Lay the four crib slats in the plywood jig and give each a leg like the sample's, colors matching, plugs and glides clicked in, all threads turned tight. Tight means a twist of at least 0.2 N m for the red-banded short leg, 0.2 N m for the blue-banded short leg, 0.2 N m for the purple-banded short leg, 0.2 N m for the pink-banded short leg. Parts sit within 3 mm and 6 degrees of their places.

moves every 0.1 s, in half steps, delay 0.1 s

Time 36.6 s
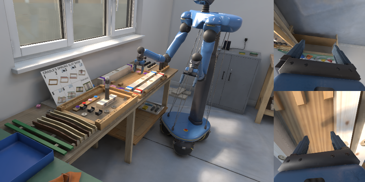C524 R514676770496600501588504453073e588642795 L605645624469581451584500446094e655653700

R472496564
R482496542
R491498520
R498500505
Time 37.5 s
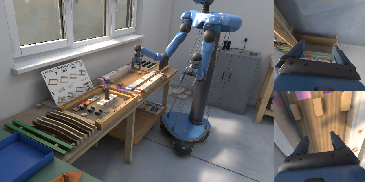C524 R508675783497600501588503453073e584640801 L605644624469581451584500446094e655653700

R502458501e500456500 L502458501e501456503
R502462501e502460501 L502462501e501460503
R500474500e500472500 L500472500e501472503
R500490500
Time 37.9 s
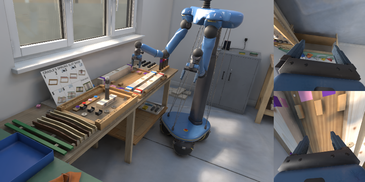C524 R508666783497600501588503453073e584632801 L605635624469581451584500446094e655644700

hold
L500500500
hold
hold
hold
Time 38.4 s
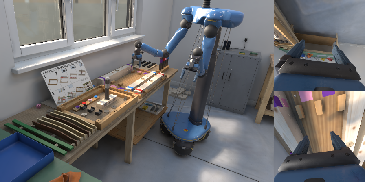C524 R508666783497600501588503453073e584631801 L605635624469581451584500446094e655643700

B504504500
B510509500
B516515500
B521521500
